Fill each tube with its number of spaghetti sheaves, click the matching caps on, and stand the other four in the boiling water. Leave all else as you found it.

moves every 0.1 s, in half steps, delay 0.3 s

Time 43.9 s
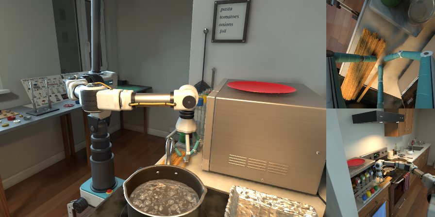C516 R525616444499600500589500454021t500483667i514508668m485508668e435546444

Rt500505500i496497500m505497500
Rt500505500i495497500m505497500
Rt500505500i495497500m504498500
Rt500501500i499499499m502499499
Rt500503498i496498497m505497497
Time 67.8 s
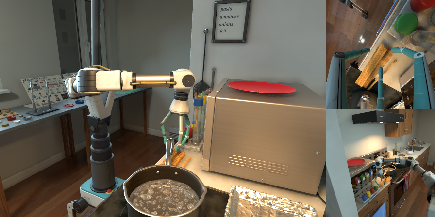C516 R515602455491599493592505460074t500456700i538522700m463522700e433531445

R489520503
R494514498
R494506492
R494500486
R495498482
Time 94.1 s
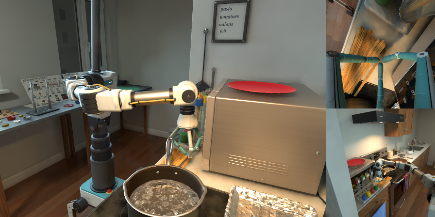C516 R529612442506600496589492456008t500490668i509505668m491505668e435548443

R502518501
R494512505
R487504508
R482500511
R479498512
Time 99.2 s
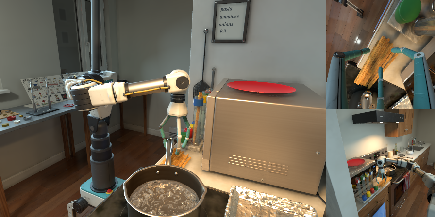C516 R515601449498600494591500458074t500457699i538522700m462522699e430543441

R492494531500498506500
R492494533500498506500
R490494532500498506500
R492496525
R495496515
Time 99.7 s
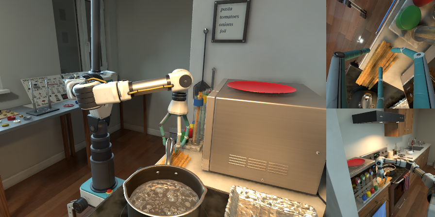C516 R514601453494600494591503459074t500457699i538522700m462522699e432542442

hold
hold
hold
R499500504495500494500
R496500505492500487500
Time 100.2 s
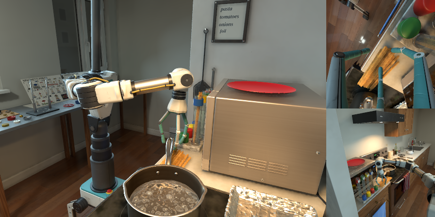C516 R513600457491599494592505460074t500457699i538522700m462522699e433542443

R496502505489500480500
R494500506489500480500
R496500505494500486500
R498500506496500492500
hold
R499498502
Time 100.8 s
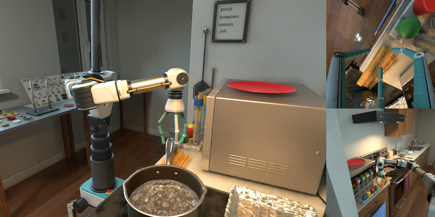C516 R513601457501599488592494460074t500457699i538522700m462522699e428542440

hold
hold
hold
R497502501504492508500
R496508501506484514500
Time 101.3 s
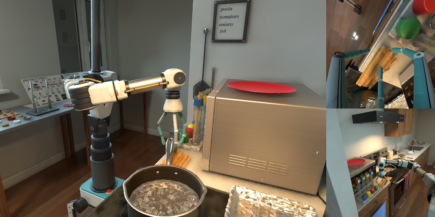C516 R513601457503599487591492460074t500457699i538522700m462522699e427543439

R494514498509478519500
R496516499508478521500
R496518501506484514500
R496518501
R495514496501496503500
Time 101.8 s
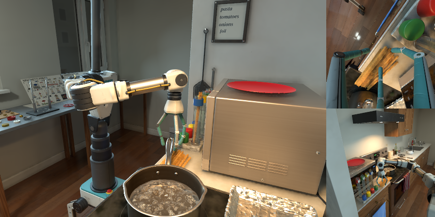C516 R512603457497599490595500468074t500457699i538522700m462522699e430543441

R494506492
R494500486
R495498482
R498496479
R503496478
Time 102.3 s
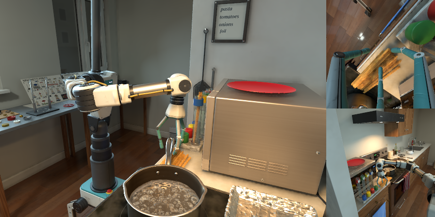C516 R511606455492599492596506473074t500457699i538522700m462522699e431545441

R507496477
R509498478
R509498478
R508496482
R507492492
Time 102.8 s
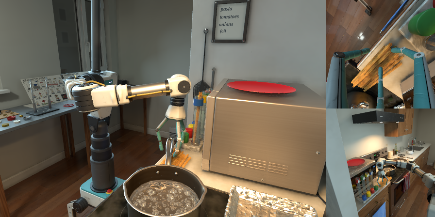C516 R512606451492599493596506473074t500457699i538522700m462522699e430545441

R504488501
R501482509
R499480510
R497482510
hold
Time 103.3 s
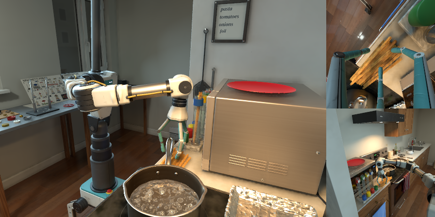C516 R513605448492599492596506473074t500457699i538522700m462522699e431544441

R499494504
hold
hold
hold
R501502503501504498500t500506487i495497487m505497488
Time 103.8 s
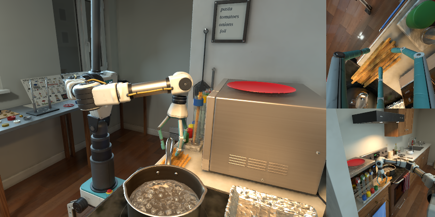C516 R513603449492599492596506473074t500457699i538522700m462522699e432543442

R505506504501510496500t500511472i490494472m510494473
R508510502504514495500t500512472i490494471m510494471
R508512502504514495500t500511484i492495483m508496483
R506514502504514495500t500511495i492495494m508496494
R506516502503514497500t500506499i495497499m505497499
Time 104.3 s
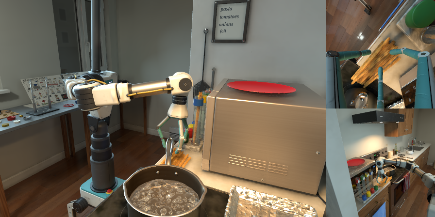C516 R514604449493599493595505471051t500467677i527516678m473516678e431544442

R506516502503512497500t500505500i496498500m505497500
R508516502502512494500t500502499i498499499m502498499
R510516503502512494500t500507496i493496496m507496496
R508516502502512494500t500501499i499499499m502499499
R510516503503512497500t500504498i495497498m505497498
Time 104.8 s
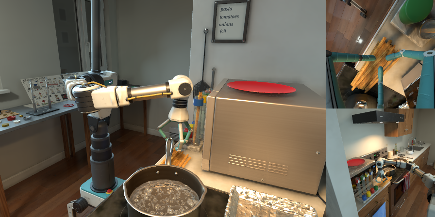C516 R516607449495600496592503462028t500480668i518510667m482510668e431546441

R509514505503512497500t500497503i502501503m498501503
R508514507504512495500
R506514506504512495500t500497502m497502502
R505516506
R503516503501506498500
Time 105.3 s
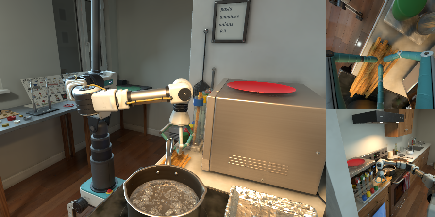C516 R518611449498600499589501454021t500483667i514508666m486508667e431548441

R501514504
R499512504
hold
hold
R499500502
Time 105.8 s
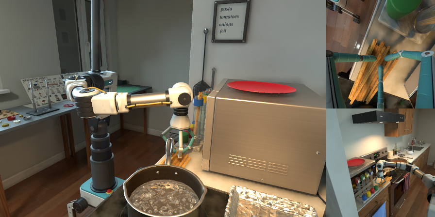C516 R519615449500600500586500449024t500481668i516509668m484509668e431550441

hold
hold
hold
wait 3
Rt500505500i495498500m505497500
hold
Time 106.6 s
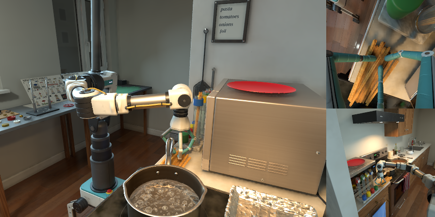C516 R519616449500600500586500449024t500481667i516509668m484509668e431551441

Rt500505501i495497500m504497500
Rt500504501i496497500m505497500
Rt500499501i496497500m501500500
Ri495497499
Rt500499499i495496499
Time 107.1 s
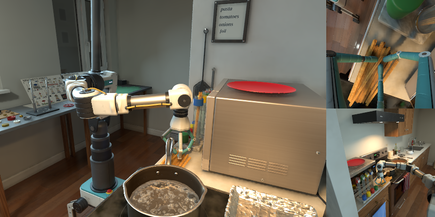C516 R519616449500600500586500449013t500487668i511507668m489507668e431551441

Rt500503499i499498499m502498499
Rt500506497i498497497m505496497
Rm505496497
Rt500504498
Ri498496498m502497499
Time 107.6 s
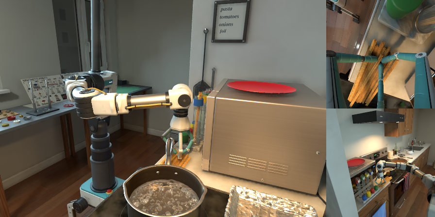C516 R519616449500600500586500449009t500486667i507505668m491506668e431551441

Rm501497499
hold
hold
Rt500508497i495494496m505495497
Rt500512493i489491492m510492493
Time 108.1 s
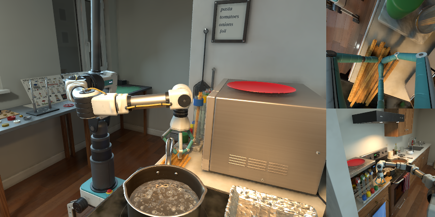C516 R519616449500600500586500449007t500487667i506505667m493505666e431551441

Rt500514492i488489491m511490492
hold
Rt500510496i490491491m510492492
Ri489491490
hold
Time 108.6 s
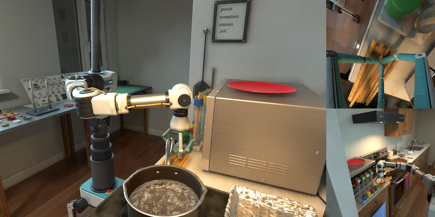C516 R519616449500600500586500449002t500491663i504505667m495505667e431551441

hold
Rt500506499i492491492m508492493
Rt500503501i495493495m505494495
Rt500500502i499496497m501496497
hold
R499498502
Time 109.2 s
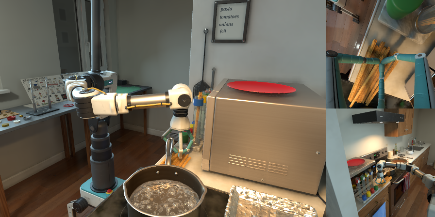C516 R519616449500600500586500449003t500492663i504506667m495506667e431551441

R499496502t500500501m501497498
R499492502
R499486502
R499472504t500502500m501497498
R499462504
